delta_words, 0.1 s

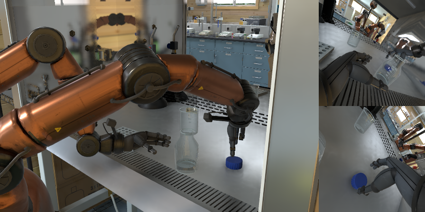R 217 413 864, 0 100 1, 25 -1 97, 70, tips 12 -2 104, 20 80 106, 5 81 105, -8 34 56. L 0 406 867, 89 16 -43, -43 0 -90, 81, tips 13 10 104, 18 -88 104, 3 -89 105, -11 -89 102. Camera 475, 0 31 95, 100 1 0

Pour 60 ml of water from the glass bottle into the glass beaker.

R right 1 open 1t500501500i500500500m500500500r500500500 L right 0 tipaway 0t500500500m500500500
